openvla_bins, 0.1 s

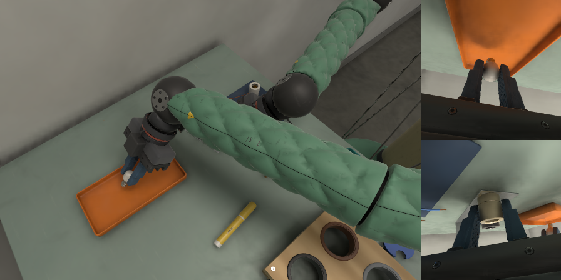R 30 -14 663, -67 36 65, -3 86 -51, 30. L -175 76 576, -54 71 45, 57 70 -43, 21. Camera 586, -1 -51 -86

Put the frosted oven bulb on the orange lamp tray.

128 128 128 128 128 128 0 128 128 128 128 127 128 35
